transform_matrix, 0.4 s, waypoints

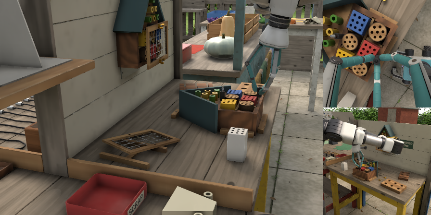R 328 -248 970, 15 -14 -98, -86 48 -20, 10, tips 0 -12 199, 10 6 199, -9 5 199. Base. Camera 738 820 1310, -9 -94 -34, -99 10 -2
matrix: -0.495 -0.857 0.146 0.328 -0.867 0.478 -0.139 -0.248 0.049 -0.195 -0.980 0.970; gripper: 0.010; thumb: 0.000 -0.012 0.199; index: 0.010 0.006 0.199; middle: -0.009 0.005 0.199
base: 0.000 0.000 0.000

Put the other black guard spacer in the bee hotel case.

matrix: -0.495 -0.857 0.146 0.327 -0.868 0.478 -0.138 -0.248 0.048 -0.195 -0.980 0.957; gripper: 0.000; thumb: 0.000 -0.002 0.196; index: -0.004 -0.002 0.193; middle: 0.005 -0.001 0.193
